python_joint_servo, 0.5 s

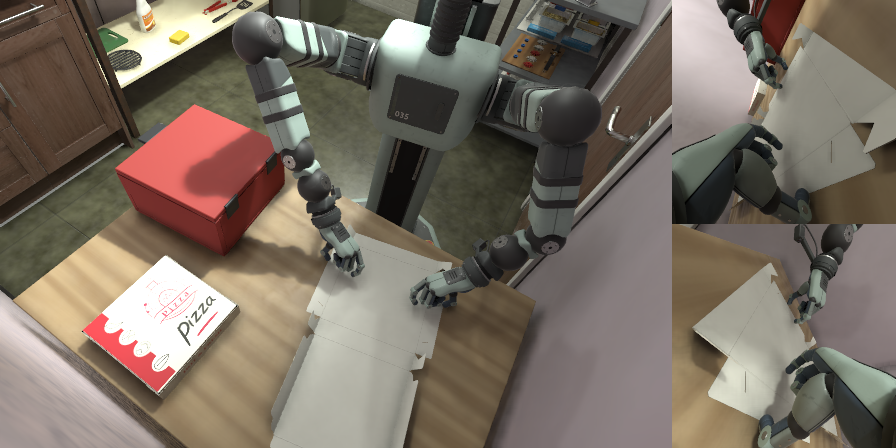R joints 124 22 28 116 -6 11 -84, 486 -47 9, 28 4 -96, 32 94 13, 40, tips 10 3 96, 12 74 97, 5 36 62, -8 34 56. L joints 128 3 -20 114 -56 11 -80, 497 163 10, 32 -3 -95, -39 91 -15, 39, tips 12 -4 96, 13 -74 97, 5 -37 62, -8 -34 55. Torso joints 625. Base. Camera 939 42 800, -57 -14 -81, -35 93 8
right.servo_j([2.172, 0.387, 0.483, 2.023, -0.101, 0.187, -1.462])
right.gripper.move(0.040)
right.move_thumb(0.010, 0.003, 0.096)
right.move_index(0.012, 0.074, 0.097)
right.move_middle(0.005, 0.036, 0.062)
right.move_ring(-0.008, 0.034, 0.056)
left.servo_j([2.239, 0.045, -0.346, 1.990, -0.973, 0.190, -1.405])
left.gripper.move(0.039)
left.move_thumb(0.012, -0.004, 0.096)
left.move_index(0.013, -0.074, 0.097)
left.move_middle(0.005, -0.037, 0.062)
left.move_ring(-0.008, -0.034, 0.055)
torso.move(0.625)
base.move(0.000, 0.000, 0.000)

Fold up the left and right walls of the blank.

right.servo_j([2.256, 0.420, 0.480, 2.087, -0.053, 0.188, -1.348])
right.gripper.move(0.034)
right.move_thumb(0.018, 0.007, 0.095)
right.move_index(0.013, 0.075, 0.096)
left.servo_j([2.279, 0.093, -0.404, 2.092, -1.025, 0.169, -1.518])
left.gripper.move(0.037)
left.move_thumb(0.017, -0.006, 0.096)
left.move_ring(-0.008, -0.034, 0.056)
